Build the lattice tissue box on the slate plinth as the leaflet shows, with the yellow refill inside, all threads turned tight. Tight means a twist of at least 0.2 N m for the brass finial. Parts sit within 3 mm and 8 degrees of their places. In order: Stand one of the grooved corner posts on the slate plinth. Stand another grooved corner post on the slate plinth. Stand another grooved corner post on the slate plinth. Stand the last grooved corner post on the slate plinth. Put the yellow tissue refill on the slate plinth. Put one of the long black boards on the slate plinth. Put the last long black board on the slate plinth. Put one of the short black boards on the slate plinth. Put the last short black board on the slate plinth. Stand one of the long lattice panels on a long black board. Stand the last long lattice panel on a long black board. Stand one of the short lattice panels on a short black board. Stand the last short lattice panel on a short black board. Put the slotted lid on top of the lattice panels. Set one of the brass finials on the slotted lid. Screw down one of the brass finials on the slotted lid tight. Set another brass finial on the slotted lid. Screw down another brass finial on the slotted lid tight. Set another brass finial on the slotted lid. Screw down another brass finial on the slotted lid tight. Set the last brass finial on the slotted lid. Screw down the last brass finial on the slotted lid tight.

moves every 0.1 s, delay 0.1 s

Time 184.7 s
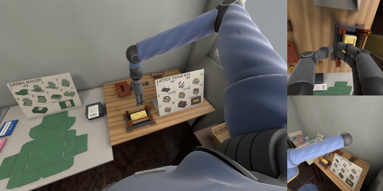C548 R494656379503600492534491406012t500482677i515517678m485517678e591528387 E481548

R507501558504501501500e505502499
R512503556504502501500
R515505555504503501500
R519506555505503501500
R522506554505503500500e508505499
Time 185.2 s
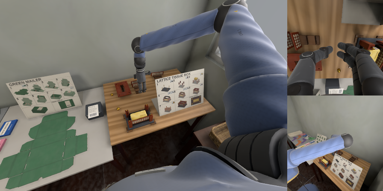C548 R499657411501600496531496405012t500482677i515517678m485517678e594529386 E481548

R524505552505503500500e506503499
R525505551505503501500
R527505551505503501500
R528506551505502501500
R527506550505502500500
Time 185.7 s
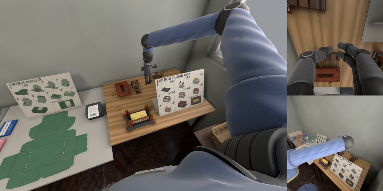C548 R514661444499600503525503403012t500482677i515517678m485517678e598533385 E481548

R527505551504503500500e494508503
R526503551504502500500
R526503550504502500500
R526504549
R524504547503501500500
